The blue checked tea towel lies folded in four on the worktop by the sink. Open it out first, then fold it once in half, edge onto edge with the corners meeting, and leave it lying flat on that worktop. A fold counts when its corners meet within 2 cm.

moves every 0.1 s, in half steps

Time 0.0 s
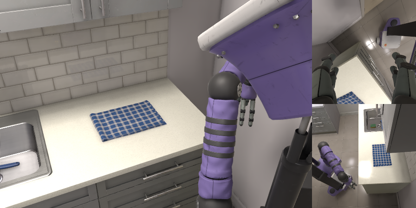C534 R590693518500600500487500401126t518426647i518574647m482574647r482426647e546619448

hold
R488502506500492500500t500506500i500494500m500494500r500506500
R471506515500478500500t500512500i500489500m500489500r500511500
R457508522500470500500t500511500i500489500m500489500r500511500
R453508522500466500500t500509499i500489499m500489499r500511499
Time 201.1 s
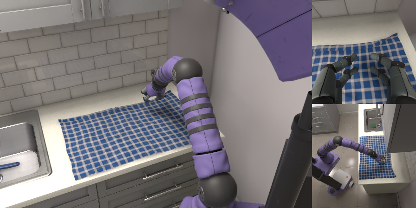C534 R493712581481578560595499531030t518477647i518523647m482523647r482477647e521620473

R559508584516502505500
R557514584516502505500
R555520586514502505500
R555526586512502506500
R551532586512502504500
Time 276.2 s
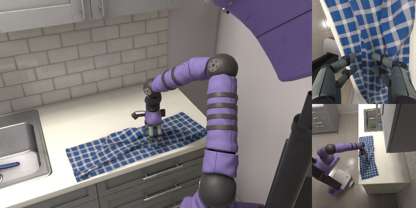C534 R493722514500600500478501597036t519474646i518526647m482526647r482474647e548615470

R468506495500482502500t500504500i500495500m500495500r500505500
R458510494502474502500t499500500i500499500m500499500r500501500
R456516492502472500500t500504499i500493498m500493498r500507498
R462526491500476500500t500502500i500498500m500498500r500502500
R474536495500484500500t500504500i500494499m500494499r500506499
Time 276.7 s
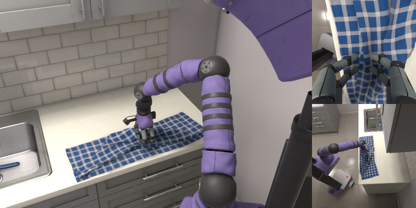C534 R482726512500600500457500590026t518478646i518520646m482520646r482480646e542619475

R488532498t500508498i500489497m500488497r500511497e493522520
R494522500500498500500t500500501i500501501m500501501r500499501
R500510500t500498501m500504501
R500502500i500507502r500493502
hold
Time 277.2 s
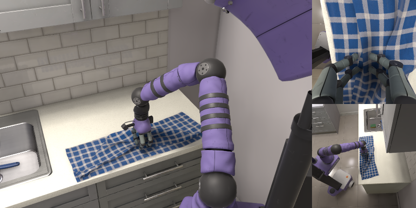C534 R480731512500600500454500589024t518480647i518520647m482519646r482480647e541623478

R500500500
Rt500503500i500497500m500497500r500503500
Rt500505500i500495500m500495500r500505500
Rt500505500i500495500r500505500
Rt500505500i500495500m500495500r500505500
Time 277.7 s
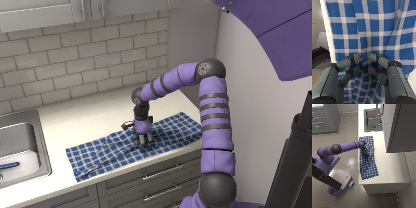C534 R480731512500600500454500589016t518484647i518517647m482516646r482483647e541623478

Rt500505500i500495500m500495500r500505500
Rt500505500i500495500m500495500r500505500
Rt500505500i500495500m500495500r500505500
Rt500505500i500495500m500495500r500505500
Rt500505500i500495500m500495500r500505500
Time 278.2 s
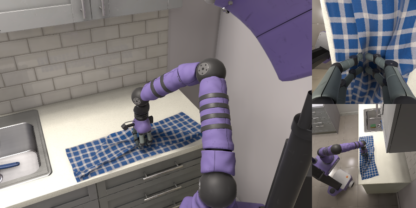C534 R480731512500600500454500589002t518492647i518510647m482509647r482490647e541623478

Rt500505500i500494500m500495500r500505500
Rt500506500i500494500m500495500r500506500
Rt500507499i500493499m500494499r500506499
Rt500503499i500496499m500492499r500508499
Rt500507497i500491496m500493497r500508497
Rt500512494i500483492m500485492r500516492
Rt500517492i500476488m500478488r500523488
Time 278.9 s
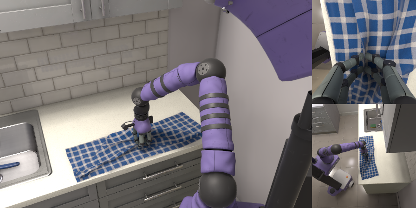C534 R480731512500600500454500589000t518495648i518509648m482508648r482493648e541623478

Rt500519491i500474487m500475487r500524487
Rr500524487
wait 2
R504478496500502500500
R510458492500504500500
R515448483500504500500
R517450477500506500500
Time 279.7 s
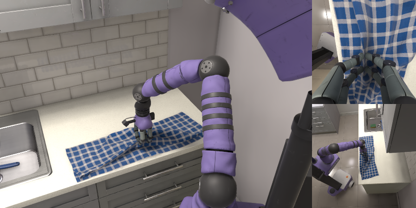C534 R482724510500600500456500590000t518495648i518509648m482508648r482493648e543618473

R517460477
R515472479500502500500
R510486488
hold
R500500500498502500500
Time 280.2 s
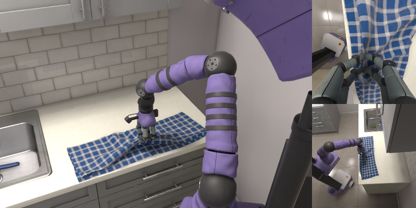C534 R485718506500600501458499591000t518495648i518509648m482508648r482493648e546612467

hold
hold
hold
hold
R504508490e504502502
R507518478e504500498
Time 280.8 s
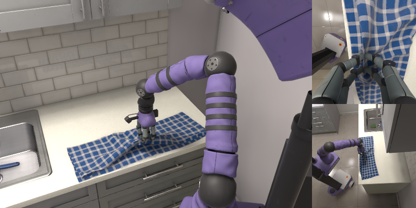C534 R486718505500600500459500591000t518495648i518509648m482508648r482493648e546612468

R511524472500498500500e502496496
R511528472e500496496
R509532478e496502502
R504534488e494510510
R498534502e491518520
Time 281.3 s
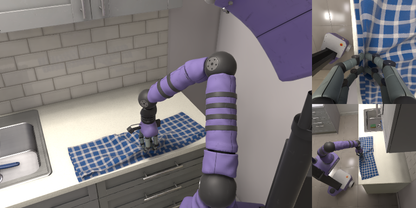C534 R488727499500600500458500591000t518495648i518509648m482508648r482493648e546613468

R493530516e489522524
R491520520e491520520
R493514516e495516514
R496506508502500500500e496508508
hold
